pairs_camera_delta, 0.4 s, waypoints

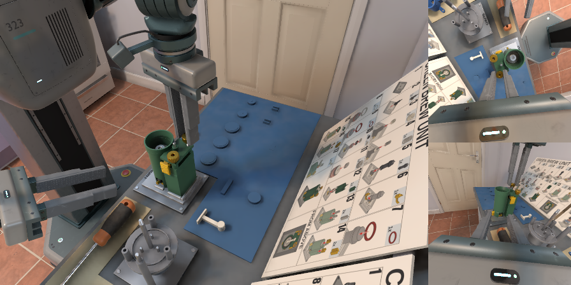R -209 75 567, 78 -17 61, 59 55 -60, 46. L -52 -17 570, 4 72 70, -74 -45 51, 21. Camera 538, -4 -72 -70

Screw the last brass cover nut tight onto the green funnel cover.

R: position x=+0 y=+0 z=+0 rotation rx=+0.0 ry=+0.1 rz=+0.0 | L: position x=+0 y=+3 z=+3 rotation rx=+0.1 ry=+0.6 rz=+0.6 grip=-10
